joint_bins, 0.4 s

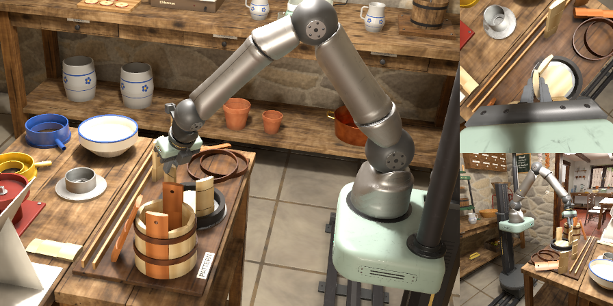R joints -15 29 -6 110 -38 31 87, 587 14 178, 32 -32 -89, -70 -71 0, 11. Torso joints 501. Base. Camera 187 1356 1042, 15 -85 -50, -98 -20 4

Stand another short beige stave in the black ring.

127 129 126 130 126 125 131 0 128 128 128 128
